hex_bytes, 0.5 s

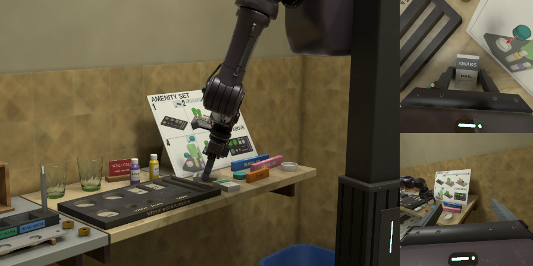R 591 251 1976, -95 7 29, 30 3 95, 110. L 22 468 1767, -31 95 3, 12 0 99, 60. Base. Camera 1290, 0 18 98, 100 0 0

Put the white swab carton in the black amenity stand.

8008008008008008000007F980380680A8028027DA800800800
